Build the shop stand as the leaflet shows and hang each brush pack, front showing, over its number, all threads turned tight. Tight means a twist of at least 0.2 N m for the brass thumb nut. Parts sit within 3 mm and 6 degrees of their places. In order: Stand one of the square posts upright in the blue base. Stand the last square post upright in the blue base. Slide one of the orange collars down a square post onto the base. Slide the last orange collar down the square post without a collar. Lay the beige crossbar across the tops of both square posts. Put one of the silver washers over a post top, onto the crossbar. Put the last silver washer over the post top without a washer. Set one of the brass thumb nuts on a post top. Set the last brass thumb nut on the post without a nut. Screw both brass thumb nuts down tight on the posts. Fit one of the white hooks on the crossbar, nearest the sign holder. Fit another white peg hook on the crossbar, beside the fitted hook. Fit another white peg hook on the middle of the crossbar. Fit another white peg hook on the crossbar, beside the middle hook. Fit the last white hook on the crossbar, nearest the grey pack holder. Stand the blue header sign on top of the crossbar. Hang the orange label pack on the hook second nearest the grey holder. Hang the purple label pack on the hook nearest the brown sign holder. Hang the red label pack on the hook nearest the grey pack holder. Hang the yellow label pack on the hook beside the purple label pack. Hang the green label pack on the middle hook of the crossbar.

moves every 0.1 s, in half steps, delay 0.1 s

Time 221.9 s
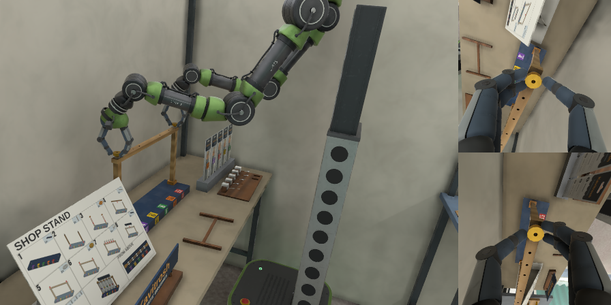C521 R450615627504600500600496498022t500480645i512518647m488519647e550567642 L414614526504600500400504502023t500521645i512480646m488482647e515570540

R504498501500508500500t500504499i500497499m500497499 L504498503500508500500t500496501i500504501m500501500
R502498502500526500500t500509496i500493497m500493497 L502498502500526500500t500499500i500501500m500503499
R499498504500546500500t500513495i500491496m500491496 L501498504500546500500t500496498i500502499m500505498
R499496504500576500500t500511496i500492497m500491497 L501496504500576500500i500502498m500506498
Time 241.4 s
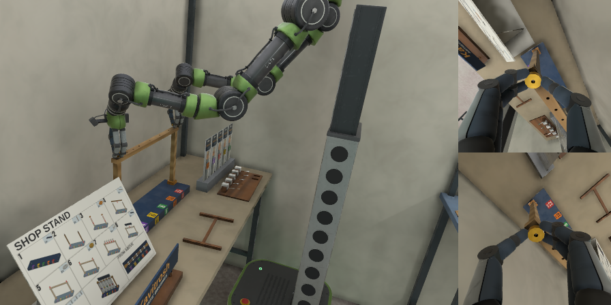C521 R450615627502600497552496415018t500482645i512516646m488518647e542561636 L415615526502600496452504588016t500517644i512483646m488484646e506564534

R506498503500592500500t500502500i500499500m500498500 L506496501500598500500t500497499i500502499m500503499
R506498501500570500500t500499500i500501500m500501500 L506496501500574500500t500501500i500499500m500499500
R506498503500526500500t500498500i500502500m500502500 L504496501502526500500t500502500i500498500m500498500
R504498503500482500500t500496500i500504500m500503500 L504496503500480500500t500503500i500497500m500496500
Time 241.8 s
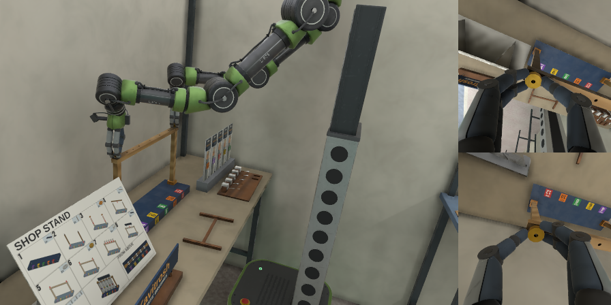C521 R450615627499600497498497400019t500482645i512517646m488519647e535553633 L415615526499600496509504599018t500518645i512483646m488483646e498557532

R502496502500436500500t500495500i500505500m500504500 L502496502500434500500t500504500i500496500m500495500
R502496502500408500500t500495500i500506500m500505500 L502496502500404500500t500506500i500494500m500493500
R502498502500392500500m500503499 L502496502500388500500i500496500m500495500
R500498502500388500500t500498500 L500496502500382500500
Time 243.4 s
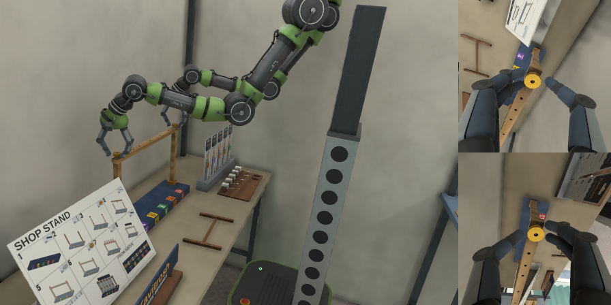C521 R450615626503600500600497500032t500475645i512524646m488525646e551567642 L414615525504600500400504500033t500525646i512476646m488475647e515570540

Rt500504500i500495500m500493500 Lt500494500i500504501m500505500
Rm500491500 L504496503
R504498501500502500500t500504500m500496500 L504496503500502500500t500494500i500504500m500505500
Rt500504500i500495500m500496500 Lt500495500i500506500m500505500
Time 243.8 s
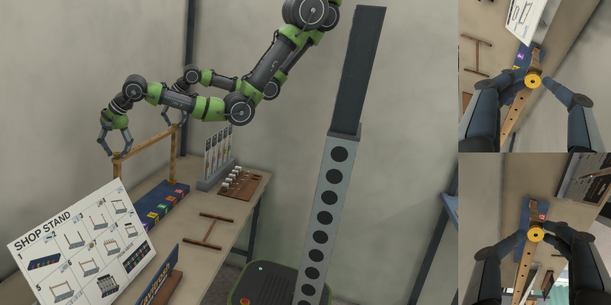C521 R450615626504600500600496500025t500478645i512521647m488519646e551567642 L414615526504600500400504500025t500521646i512479647m488479647e515570540

R502498500500504500500t500504500i500495500m500497500 L502498500500504500500m500505500
R502498502500508500500t500501500i500499500m500500501 L502498500500508500500t500496498i500504499m500502499
R502498502500524500500t500504499i500498499m500496499 L502496502500524500500t500492497i500506498m500504499
R501498504500542500500t500509496i500495497m500493497 L502496502500544500500m500504498
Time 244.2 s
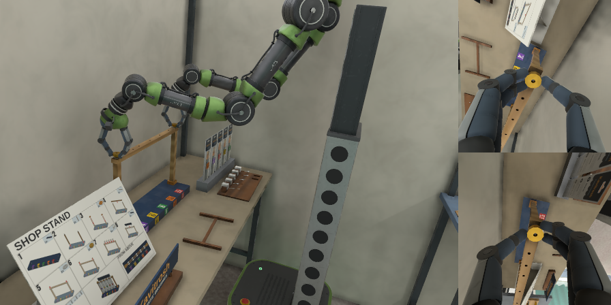C521 R450615626504600500600496496021t500480646i512517647m488519647e550567642 L414615526504600500400504504019t500518646i512482647m488482646e515570540

R502498502500570500500t500512495i500492497m500490496 L502496502500572500500
R501496504500592500500t500510496 L502496502500594500500t500493497i500506497m500505498
R503496505500606502500t500510497i500492498m500489497 L503496505500610500500
R505496505502612502500 L503494505502616502500t500492497i500507497m500507498
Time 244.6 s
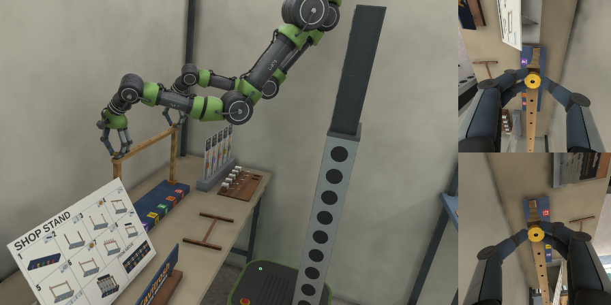C521 R450615627504600498590496456017t500483644i512516645m488517646e549566640 L414615526504600498411505545017t500516645i512482646m488482646e513569538

R505496505502612502500 L506494503502618502500t500490496i500508497m500508497
R505496505502614500500t500510496 L506494503502618500500t500489496i500509497
R506496503500612500500 L506494501500618500500m500509497
R508498503500610500500t500508497i500494498m500492497 L506496501500614500500t500492497i500507498m500506498
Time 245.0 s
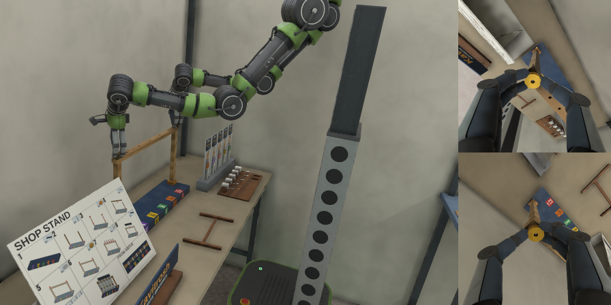C521 R450615627501600496543496410016t500483644i512516646m488517647e542561636 L415615526501600496460504592016t500516645i512483646m488483646e506564534

R506498503502594500500t500502499i500498499m500497499 L506496499502598500500t500497499i500502499m500502499
R506498503502570500500t500499500i500501500m500501500 L506496499502574498500t500501500i500499500m500499500
R506496503500526500500t500497500i500502500m500502500 L506496501500528498500t500502500i500497500m500497500
R506498503500482500500t500496500i500503500m500503500 L504496501500482498500t500503500i500496500m500496500
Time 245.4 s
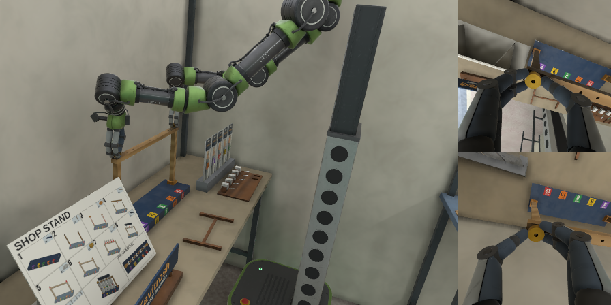C521 R450615627499600497493497400019t500482644i512517646m488519647e534553633 L415615526499600497513503599019t500518645i512482646m488482646e498557532

R504498503500436500500t500495500i500505500m500503500 L504496503498434500500t500503500i500495500m500495500
R502496502500408500500t500495500i500507500m500505499 L502496502500404500500t500506500m500495500
R500498500500392500500t500496501 L502496502500388500500i500497500
R500498500500386500500m500503500 L500496502500382500500
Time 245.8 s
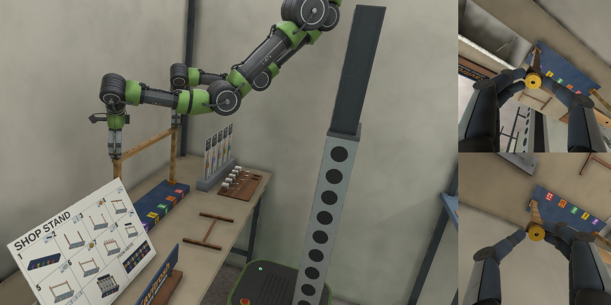C521 R450615627501600496528496404029t500476645i512522646m488523646e538557634 L415615526501600496476504597029t500523645i512477646m488477646e502560533

R498498500500384500500 L500498500500382502500m500499501
R498498500500384502500 L498498500500380502500i500499501
R500498500500384502500m500499500 L500498500500380502500
R502500500500388502500t500504500i500497501m500496500 L502498500500384502500t500497500i500503500m500504500
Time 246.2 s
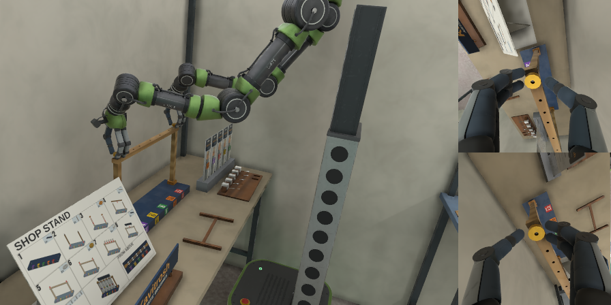C521 R449615627503600498583496444033t500475645i512525646m488525647e546563638 L414615526503600498419504558033t500525645i512476646m488475647e510567536

R504498501500404502500t500505500i500491501m500495500 L504498501500402502500t500496500i500505500m500505500
R504500499500426502500t500505500i500494500m500495500 L504498499500424502500i500505500m500505500
R504498501500456502500t500505500i500494500m500495500 L504498501500454502500t500496500i500505500m500505500
R504500501500482500500t500504500i500496500m500495500 L504500501500480500500t500496500i500505500m500505500
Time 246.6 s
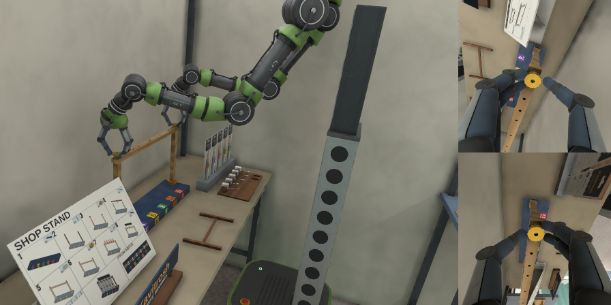C521 R450615626504600500600496494023t500479645i512519647m488520647e550567641 L414615526504600500400504506025t500522645i512480647m488480647e514570540

R504498501500498500500t500502500i500498500m500499500 L504498501500498500500t500496501
R504498501500508500500t500506497i500495498m500495498 L502498502500508500500t500499499i500502499m500502499
R502498502500524500500t500511496i500492497m500492497 L502496502500524500500t500494498i500505498m500505498
R502498502500542500500t500511496i500491497m500491497 L501496504498544500500t500490496i500508497m500509497
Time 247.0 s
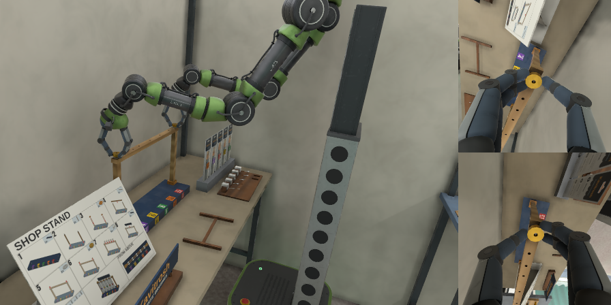C521 R450615626504600500600496496018t500482645i512516647m488518646e551567642 L414615526504600500400504504020t500519645i512483647m488483647e515570540

R501496504500570500500t500507498i500493498m500494498 L502496502500572500500t500489496i500508497m500509497
R501496504500592500500 L501496504500596500500t500489496i500509497m500510497
R503496505500606502500m500494498 L504496503500610500500t500489496
R504496503502612502500t500507497 L503494505502616502500
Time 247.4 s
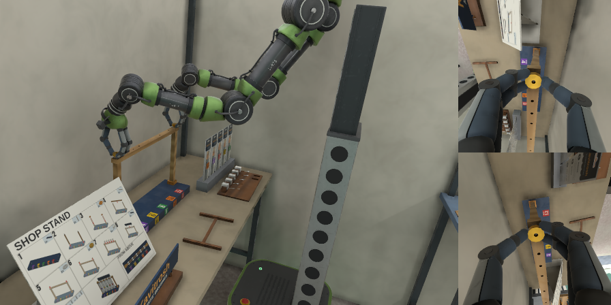C521 R450615627504600498590496456017t500483645i512516646m488518646e549566640 L414615526504600498411504545016t500517644i512484646m488484646e513569538

R506496503502614502500 L506496503502616502500
R505496505502614500500 L505496505502618500500
R506496503500612500500 L506496503500618500500
R506496503500610500500t500506498i500495498m500495498 L506496501500614500500t500492497i500506498m500507497
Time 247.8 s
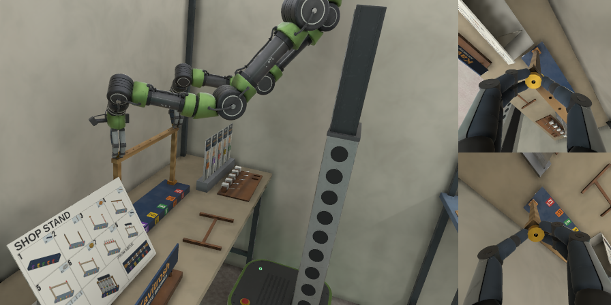C521 R450615627501600497543496410017t500483645i512516646m488518646e542561636 L415615526501600496460504592016t500517644i512485646m488484646e506564534

R506498501500594500500t500502500i500498500m500498500 L506496501502598500500t500497499i500502499m500503499
R506498501502570500500t500499500i500501500m500501500 L506496501502572500500t500501500i500499500m500499500
R504496501502526500500t500498500i500502500m500502500 L504496501502526500500t500502500i500498500m500498500
R504496503500482500500t500497500i500504500m500504500 L504496503500480500500t500503500i500497500m500497500
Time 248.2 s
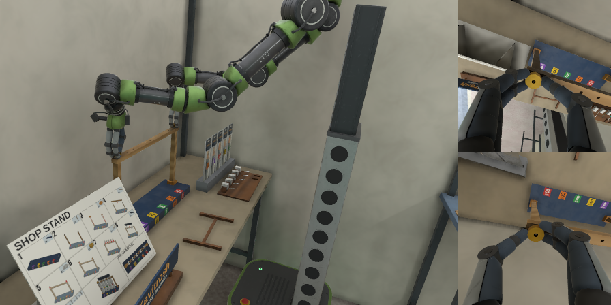C521 R450615627499600497493497400019t500481645i512516647m488519646e534553633 L415615526499600497513503599019t500519645i512483646m488483647e498557532

R504496503500436500500t500496500i500505500m500504500 L502496502498434500500t500504500i500496500m500496500
R501498504500408500500t500495500i500507500m500505500 L502496502498404500500t500506500i500493500m500493500
R502498502500392500500m500503500 L500496502500388500500t500504500m500495500
R500498502500386500500t500497500 L500496502502382502500
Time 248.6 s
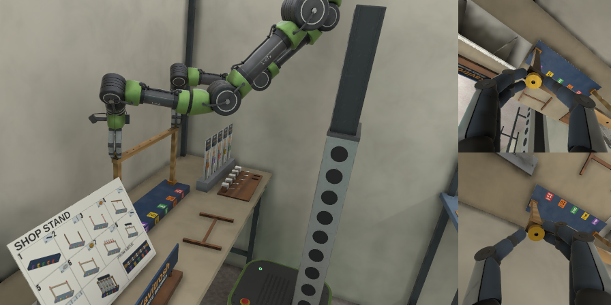C521 R450615627501600497528496404029t500477645i512522647m488523646e538556634 L415615526501600496476504597029t500524645i512478646m488478647e502560533

R500498500500384500500 L498498502500382502500
R498498500500384502500 L500498500500380502500t500501501
R500500498500384502500 L500498500500380502500
R502500498500388502500 L502498498500384502500
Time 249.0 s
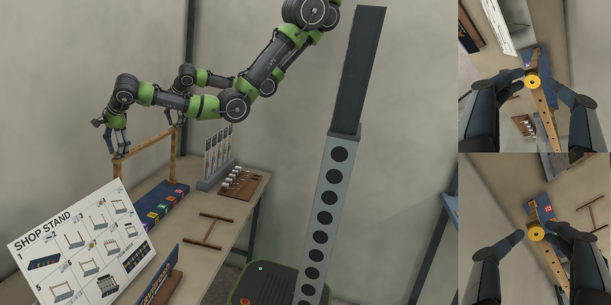C521 R450615627504600498583496444032t500475645i512525647m488524646e546563638 L414615526503600497419504558033t500525645i512476646m488476647e510567536

R504500501500404502500 L502498500500402502500
R504498501500426502500 L504498501500424502500
R504498501500456502500 L504498501500454502500
hold
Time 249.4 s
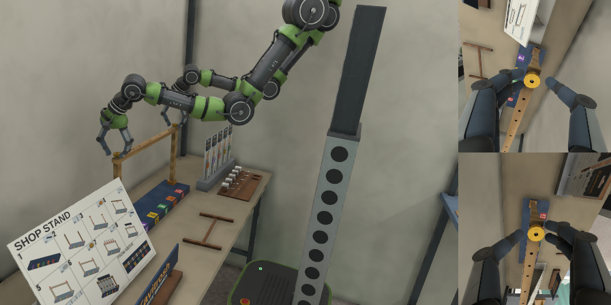C521 R450615626504600500600496494032t500475645i512525647m488524646e550567641 L414615526504600499400504506034t500526646i512475646m488476647e514570540

L504498501500492500500
R504498501500498500500
hold
R504498503
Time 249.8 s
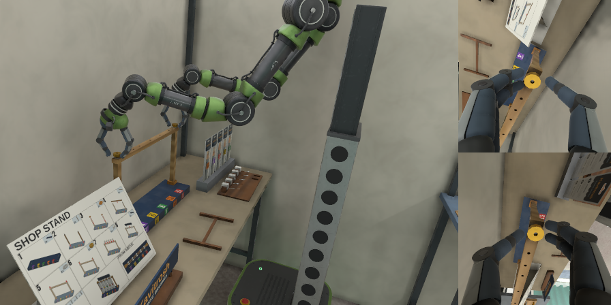C521 R450615626503600500600497500032t500475645i512525647m488524646e551567642 L414615525504600500400504500034t500526646i512475646m488476647e515570540

hold
R502498502t500504500i500495500m500495500 Lt500494500i500504501m500505500
R502498502498502500500 L504498503500502500500
R502498502i500495500 Lt500494500i500504500m500505500
Rt500504500i500495500m500495500 L504498501500504500500t500495500i500506500m500505500
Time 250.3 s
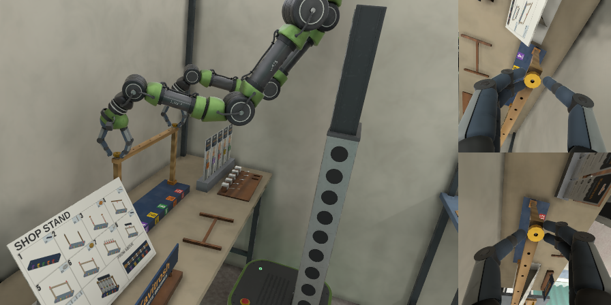C521 R450615626504600500600496500026t500478645i512521647m488520646e551567642 L414615526504600500400504500026t500521646i512478647m488479647e515570540

R502498502500504500500t500504500i500495500m500496500 L504498501500504500500t500498500i500502500m500501500
R502498502500506500500 L504498501500506502500t500495498i500505499m500503499
R502498502500516500500t500501500i500499500m500499500 L502498502500516502500t500491496i500507497m500507497
R502498502500532500500t500504498i500497498m500496498 L500496502500532500500t500487494i500510496m500510496
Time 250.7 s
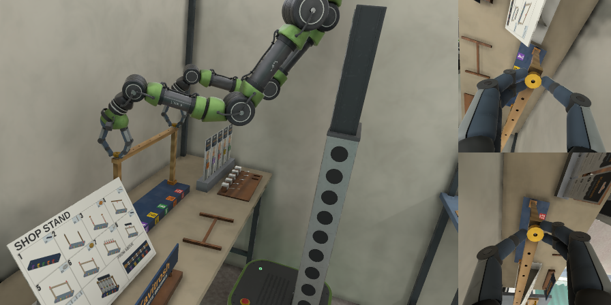C521 R450615626504600499600496497020t500481645i512517647m488518647e550567642 L414615526503600500400503503019t500518645i512481647m488482646e515570540

R502498502500558500500t500507497i500495497m500493497 L500496502500556500500t500489496m500509497
R501496504500584500500t500507497 L502494502500584500500
R503496505502602500500t500507498i500494499m500493498 L503494505500604500500
R505496505502612500500 L505494505500614500500
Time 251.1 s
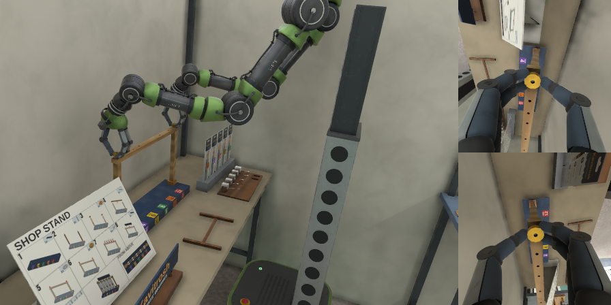C521 R449615627504600498592495462017t500482644i512516646m488517646e549566640 L414615526504600498408504538017t500516644i512483646m488483646e514569539

R505496505502616500500 L506494503502616500500m500509497
R505496505502618502500i500495498 L506494503502618500500
R505496505502616502500 L506496503502618500500
R508498503502616500500 L506496501502618500500
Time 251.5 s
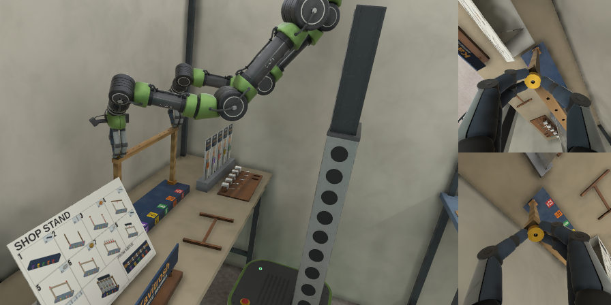C521 R450615627502600496548496412017t500482645i512516646m488517646e543561636 L415615526502600496453504588016t500516645i512483646m488483646e507565535

R506498503500606500500t500503499i500497499m500496499 L506496501502608500500t500492497i500506498m500507498
R506498501500588500500t500499500i500499500m500499500 L506496499500588500500t500493498i500505499m500505499
Rt500498500i500501500m500502500 Lt500497499i500502499m500503499
R506496503500504500500t500497500i500503500m500503500 L504494501500504498500t500499500i500501500m500501500
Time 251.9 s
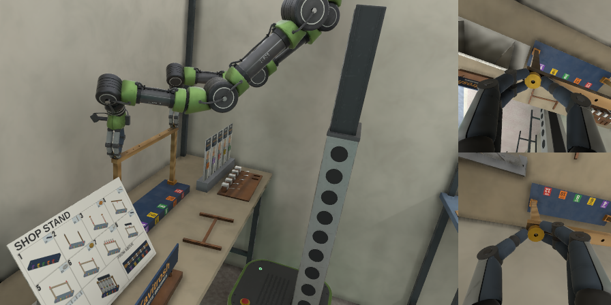C521 R450615627499600496491496400019t500481645i512516646m488518647e534553634 L415615526499600497510503599017t500517645i512483646m488483646e499558532

R505498505500456498500t500496500i500504500m500504500 L504496501500456498500t500501500i500499500m500499500
R504498503500418500500t500495500i500508500m500505499 L502496502500418500500t500502500i500497500m500497500
R500496502500394500500i500508500m500505500 L502496502500394500500t500503500i500496500m500496500
R500496500500384500500t500497501 L500496502500384500500t500506500i500494500m500495500
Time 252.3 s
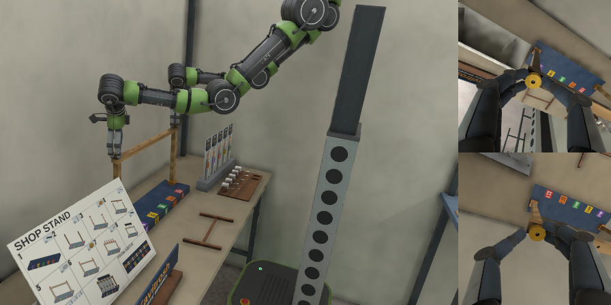C521 R450615627500600496516496401028t500477645i512522647m488523646e536555634 L415615526500600496485504599022t500519645i512481646m488481646e500559533

R498496500500382500500i500502500m500501500 L500496502500382500500t500506500m500495500
R498498500500382502500i500499500 L498498500500382502500m500497500
R498500500500382502500 L500498500500380502500
R502500500500382502500 L502498498500380502500
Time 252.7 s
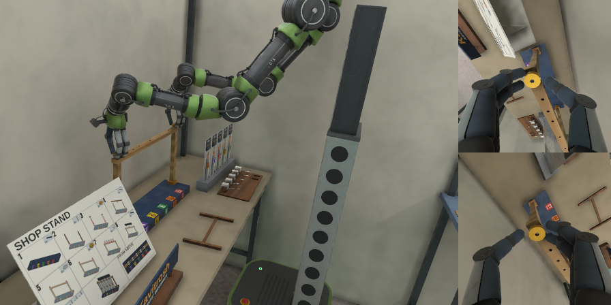C521 R449615627503600497576496435033t500475646i512525647m488525646e544562637 L414615526503600498425504566032t500525645i512476646m488476646e509566536

R504500501500392502500t500505500i500495500m500495500 L504498501500392502500t500496500i500504500m500504500
R504498501500410502500 L504498501500410502500
R504498501500440502500t500506500i500495500 L504498501500440502500t500496500m500504500
Rt500506500i500495500m500495500 Lt500496500i500504500m500504500
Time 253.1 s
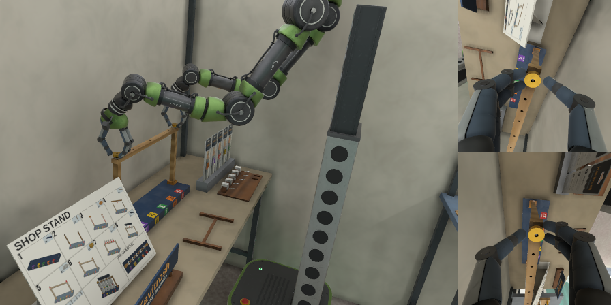C521 R449615627504600499599496490026t500479646i512521647m488521646e550567641 L414615526503600500401503510027t500522645i512479646m488479646e514570539

R504500501t500504500i500495500m500495500 Lt500496500i500504500m500504500
R504500501500502500500t500503499i500498500m500498500 L502498500498502500500t500496500i500504500m500504500
R504498501500516500500t500507497i500496498m500495498 L502496502500516500500t500499500i500501500m500501500
R502498502500532500500t500510495i500494497m500493497 L502496502500534500500t500496498i500502499m500503499
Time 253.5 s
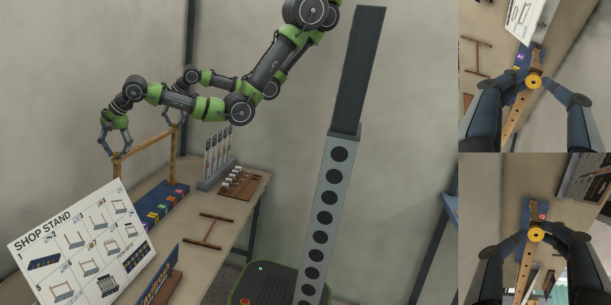C521 R450615626504600500600496497019t500482646i512518647m488519647e550567642 L414615526503600500400503503020t500519645i512482646m488482647e515570540

R499496504500558500500t500507497i500496498m500494498 L501496504500558500500t500492497i500505498m500506498
R499496504500584500500i500496499m500494498 L501496504500584500500
R503496505500604500500i500495499 L503496505500604500500t500492497i500506498m500507497
R503496505500612502500t500507498m500493498 L504496503500614500500i500507498m500508497
